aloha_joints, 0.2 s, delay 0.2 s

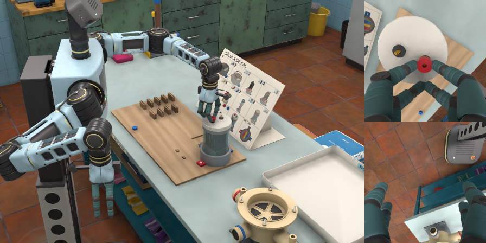R joints 109 147 -80 136 -87 115 79, 132 -491 318, 0 0 -100, 0 100 0, 112, tips 19 -66 131, 19 66 131, -19 66 131, -19 -66 131. L joints 87 22 -91 80 -92 88 -69, 520 72 226, 0 0 -100, -60 -80 0, 18, tips 19 16 131, 19 -18 131, -19 -7 127, -19 5 127. Torso joints 825. Base. Camera 248 -1570 1248, 8 84 -53, 100 -10 0
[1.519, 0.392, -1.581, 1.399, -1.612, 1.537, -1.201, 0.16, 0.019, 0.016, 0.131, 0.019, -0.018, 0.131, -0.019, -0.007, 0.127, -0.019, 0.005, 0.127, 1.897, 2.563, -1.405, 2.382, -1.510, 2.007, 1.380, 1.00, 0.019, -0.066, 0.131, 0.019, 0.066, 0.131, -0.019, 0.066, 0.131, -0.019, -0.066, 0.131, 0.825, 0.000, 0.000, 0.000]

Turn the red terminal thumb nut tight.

[1.522, 0.390, -1.584, 1.365, -1.609, 1.536, -1.749, 0.02, 0.019, 0.000, 0.125, 0.019, 0.007, 0.120, -0.019, 0.005, 0.121, -0.019, -0.006, 0.121, 1.897, 2.563, -1.405, 2.382, -1.510, 2.007, 1.380, 1.00, 0.019, -0.066, 0.131, 0.019, 0.066, 0.131, -0.019, 0.066, 0.131, -0.019, -0.066, 0.131, 0.825, 0.000, 0.000, 0.000]
